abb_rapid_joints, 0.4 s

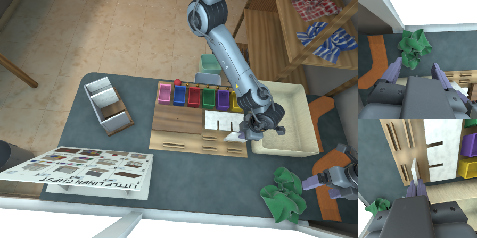R joints 1 6 -73 79 -10 -73 143, 149 74 116, 0 1 -100, -87 -49 0, 7. L joints -41 4 19 119 -30 -62 36, 224 351 222, 24 7 -97, 29 -96 0, 80. Torso joints 715. Base. Camera 506 -73 796, -35 -16 -92, -56 83 7
T_ROB_R: MoveAbsJ [1.1,5.7,-72.5,78.6,-10.2,-72.8,143.3], vmax, fine, tool0;
T_ROB_R: g_MoveTo 7.4;
T_ROB_L: MoveAbsJ [-41.3,4.0,18.7,118.7,-29.7,-61.7,35.7], vmax, fine, tool0;
T_ROB_L: g_MoveTo 79.9;
Set_torso [714.8];
Set_base [0.0,0.0,0.0];

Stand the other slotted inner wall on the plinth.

T_ROB_R: MoveAbsJ [-0.7,8.6,-71.1,86.7,-10.7,-77.7,142.7], vmax, fine, tool0;
T_ROB_R: g_MoveTo 0.3;
T_ROB_L: MoveAbsJ [-41.3,4.0,18.6,118.7,-29.5,-61.7,35.6], vmax, fine, tool0;
T_ROB_L: g_MoveTo 80.0;
Set_base [0.0,-0.1,0.0];
